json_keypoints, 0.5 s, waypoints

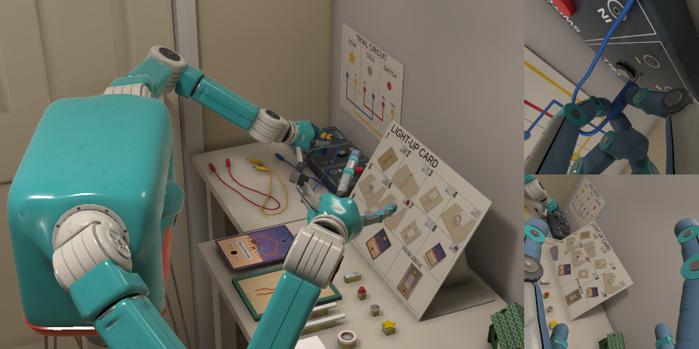R 438 -194 432, 32 94 -11, 94 -33 -12, 126, tips 0 -73 123, 72 0 123, 0 72 123, -72 0 123. L 474 644 94, 71 51 -48, -41 -26 -87, 0, tips 0 25 123, 9 0 124, 0 17 79, -7 0 124. Base. Camera 290 -1390 1159, 1 87 -50, 100 -2 -2
{"right": {"points": [399.5, -307.0, 446.1, 369.6, -169.8, 441.1, 506.2, -218.5, 423.8], "thumb": [0.0, -72.6, 123.2], "index": [72.4, 0.0, 123.3], "middle": [0.0, 72.4, 123.3], "ring": [-72.4, 0.0, 123.3]}, "left": {"points": [388.5, 583.0, 152.2, 469.9, 641.3, 85.3, 478.0, 646.5, 102.8], "thumb": [0.0, 24.7, 123.3], "index": [8.7, 0.0, 124.5], "middle": [0.0, 17.2, 79.2], "ring": [-7.1, 0.0, 123.8]}, "base": [0.0, 0.0, 0.000]}

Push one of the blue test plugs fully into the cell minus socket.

{"right": {"points": [399.3, -307.0, 445.7, 369.4, -169.8, 440.7, 506.1, -218.4, 423.4]}, "left": {"points": [388.5, 582.7, 151.3, 469.8, 641.0, 84.2, 477.9, 646.3, 101.7], "thumb": [0.0, 23.9, 123.3], "index": [-3.0, 0.0, 118.5], "middle": [0.0, 17.4, 79.9], "ring": [3.4, 0.0, 117.8]}}
